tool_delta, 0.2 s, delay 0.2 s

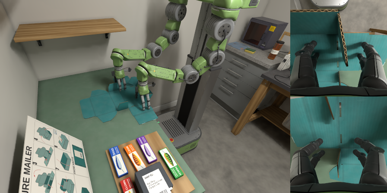R -159 692 967, 0 100 9, 42 8 -91, 81, tips 19 -48 147, 18 49 147, -18 49 147, -18 -48 147. L 11 706 802, 2 100 1, 41 0 -91, 117, tips 18 67 149, 18 -65 149, -18 -65 150, -18 64 149. Base. Camera 1550, 3 64 77, 100 -4 0

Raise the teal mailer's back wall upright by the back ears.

R471503494496510499490t500505500i500492500m500491500r500509500 L466503470499505497498t500498498i500502498m500500497r500499498 B500500500
